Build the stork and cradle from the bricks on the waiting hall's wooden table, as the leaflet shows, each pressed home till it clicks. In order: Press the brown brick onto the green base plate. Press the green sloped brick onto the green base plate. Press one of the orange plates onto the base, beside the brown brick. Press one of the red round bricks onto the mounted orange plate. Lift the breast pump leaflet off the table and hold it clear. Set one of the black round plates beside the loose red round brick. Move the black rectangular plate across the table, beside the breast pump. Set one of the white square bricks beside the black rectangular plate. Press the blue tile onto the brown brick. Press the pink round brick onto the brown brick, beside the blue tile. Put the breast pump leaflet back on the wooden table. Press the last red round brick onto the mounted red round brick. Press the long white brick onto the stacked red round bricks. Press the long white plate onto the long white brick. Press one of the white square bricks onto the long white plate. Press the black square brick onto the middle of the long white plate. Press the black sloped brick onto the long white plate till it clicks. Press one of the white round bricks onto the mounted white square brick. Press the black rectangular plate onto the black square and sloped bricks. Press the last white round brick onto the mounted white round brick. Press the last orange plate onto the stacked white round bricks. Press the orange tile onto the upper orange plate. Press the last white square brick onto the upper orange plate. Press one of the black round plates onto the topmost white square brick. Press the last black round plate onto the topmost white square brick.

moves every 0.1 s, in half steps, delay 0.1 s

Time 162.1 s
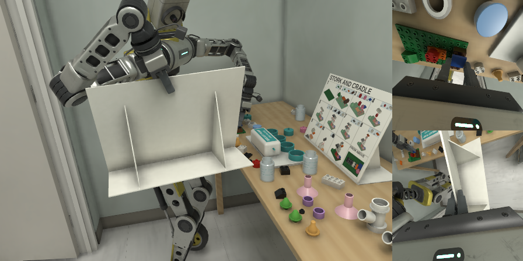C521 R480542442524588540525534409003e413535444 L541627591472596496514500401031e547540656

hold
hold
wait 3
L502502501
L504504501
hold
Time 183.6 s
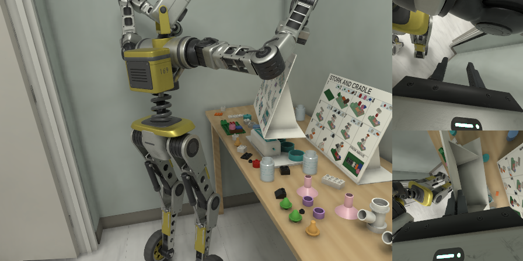C521 R580542542470588536594534493003e553535476 L440552623440578483432461562046e417468646

B500500556
B500500551
B500500545
B500500538
R499498497 B500500531
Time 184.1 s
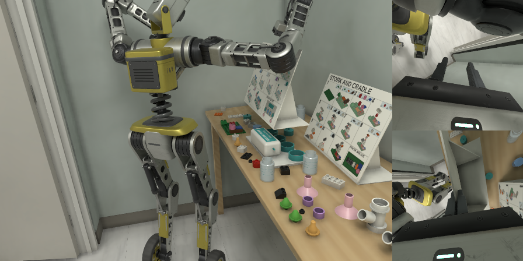C521 R581542566464588530593534512003e569535498 L428552618445578472421461547046e400468636

B500500525
B500500518
R501500498 L502500501 B500500511
hold
hold
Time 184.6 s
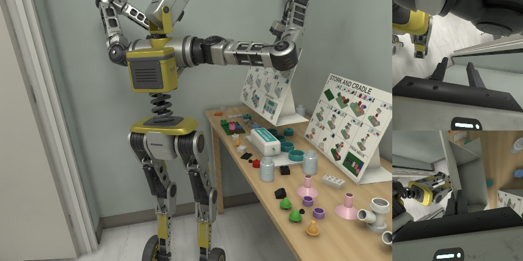C521 R581542574462588527592534518003e574535507 L424552616447578468418461541046e394468631

hold
hold
R499498502
R503498510
R505498521
R508498530e512480513
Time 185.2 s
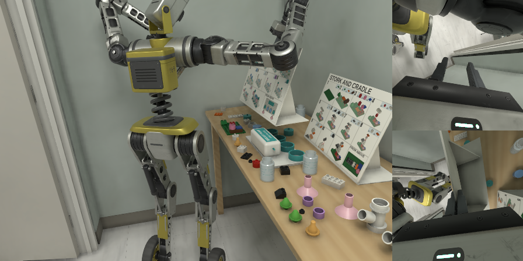C521 R581542575462588527592534518003e574535507 L425552616447578468418461541046e394468631

R510498539e516472516
R512498551e524478529
R516498563e528486546
R523500580
R525500593
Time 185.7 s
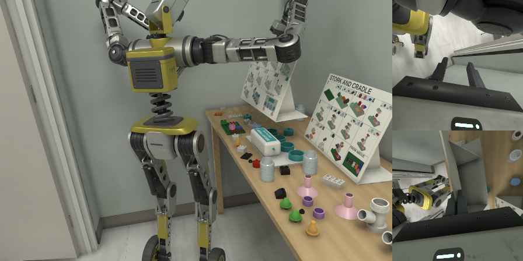C521 R584542587462588527592534518003e579529515 L425552616447578468418461541046e394468631

R527498605
R529498612
R530498614
R528500614
R528504614e506486606
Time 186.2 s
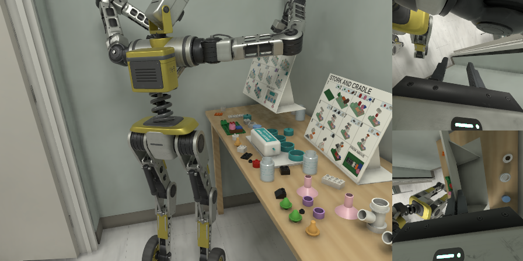C521 R592542615462588527592534518003e589527541 L425552616447578468418461541046e394468631

R528514607
R522548576
R511588542500502500500
R508612513
R504612501
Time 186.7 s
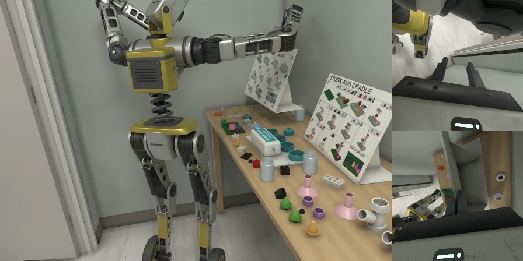C521 R598554639462588527592534518003e590528561 L425552616447578468418461541046e394468631

R501584498
R499550496
R499526497
R499518497
R500512500
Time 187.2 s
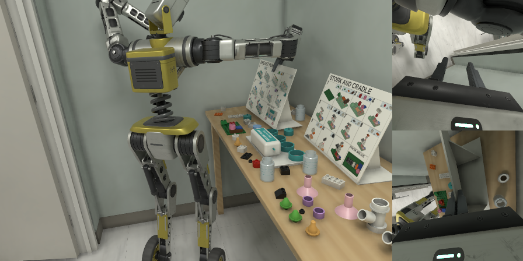C521 R598574639462588527592534518003e590534558 L425552616447578468418461541046e394468631

R500508500
hold
hold
R500502500500500500540
R500502500500500500540
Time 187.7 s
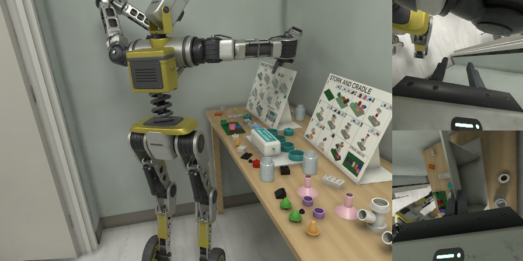C521 R598576639462588527592534518004e590534558 L425552616447578468418461541046e394468631

R500502500500500500540
R500500500500500500517
hold
hold
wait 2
R500482500
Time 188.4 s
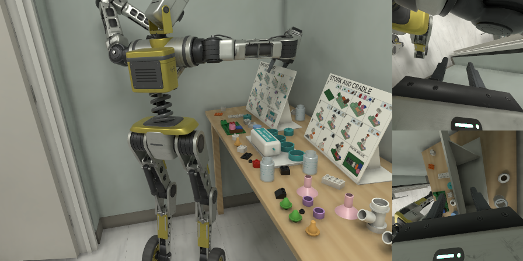C521 R598576639462588527592534518060e590534558 L425552616447578468418461541046e394468631

R500462500
R500446500
R498438499
R498436499
R500442500
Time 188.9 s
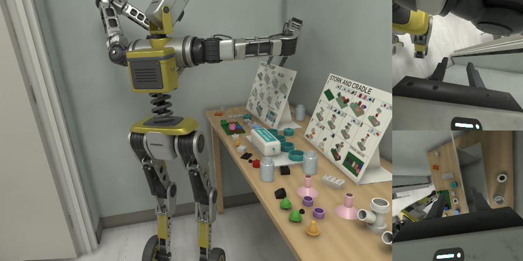C521 R598563639462588527592534518060e590532559 L425552616447578468418461541046e394468631

R500466500
R500488500
hold
hold
R491494501500500500492
R483490500
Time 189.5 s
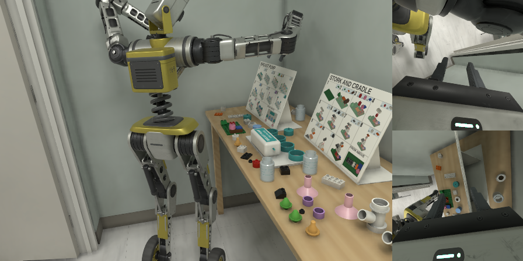C521 R598557639462588527592534518060e590529561 L425552616447578468418461541046e394468631

hold
R496498499
hold
R500500500
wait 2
B500500497
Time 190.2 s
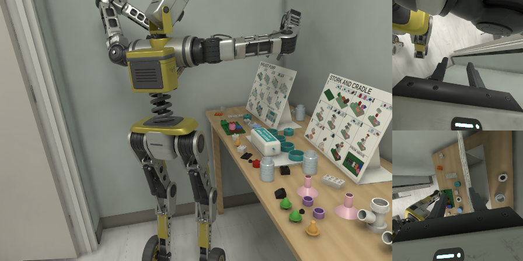C521 R596556639462588527592534518052e590529560 L425552616447578468418461541046e394468631

B500500490
B500500480
B500500469
R503500499 B500500459
B500500449
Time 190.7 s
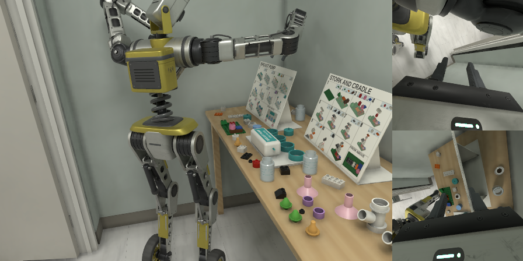C521 R601556629464589530593534511052e589529553 L429552618445578472421461547046e398468634

R501500498 L502500501 B500500441
B500500435
R501500498 B500500429
B500500425
R501500498 B500500422
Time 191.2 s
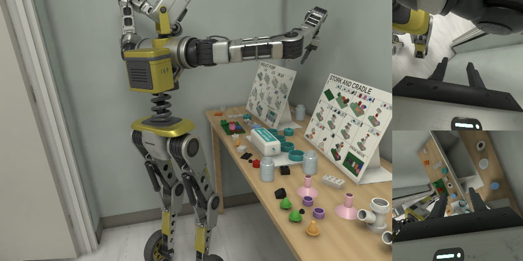C521 R613556592473588538593534488052e584529524 L443552624439578486435461565046e416468646

B500500421
B500500421
B500500423
B500500427
B500500432
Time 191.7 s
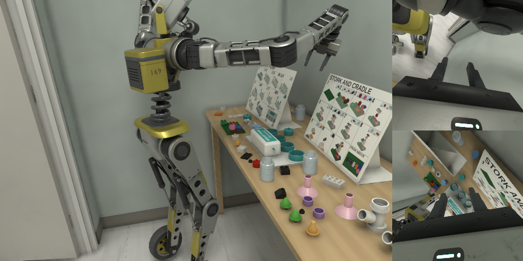C521 R615556546485588544586534461052e567529488 L462552626438578505457461581046e443468655

B500500437
B500500444
R499500502 B500500453
B500500463
B500500473
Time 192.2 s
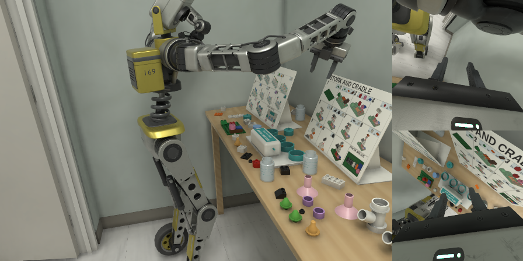C521 R608556513494588546576534444052e548529466 L476552624440578518475461588046e465468656

B500500484
R501500503 L497500501
hold
hold
hold
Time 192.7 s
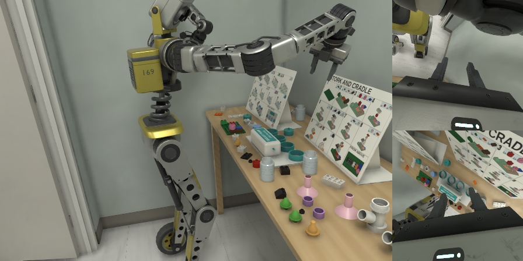C521 R606556508496588546573534441052e543529462 L478552623441578520478461589046e469468656

R496504499500496500500
R478524497496480501500
R456548491490462499500
R437568487484446497500
R425580484483436494500
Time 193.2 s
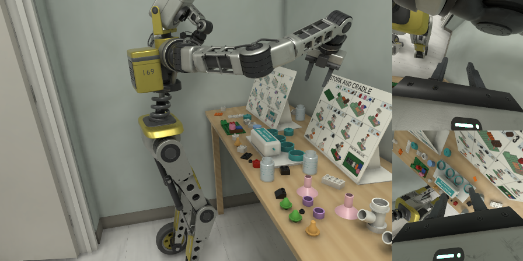C521 R600563506488591540584531455052e541530460 L478552623441578520478461589046e469468656

R419588482482428492500
R417590484483424488500
R415590483486424487500
R415590483488424485500
R415592481491422484500
